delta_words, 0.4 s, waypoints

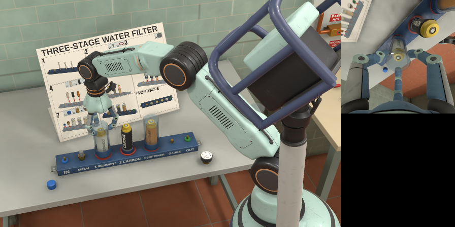R -236 1097 1202, 0 100 0, 51 0 -86, 48, tips 0 -31 146, 27 16 146, -29 17 146. Base. Camera 1266, 0 65 76, 100 -1 0

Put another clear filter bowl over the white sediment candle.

R right 1 down 1 away 1 cw 26 close 15t499515495i484489494m519486492 B500500500
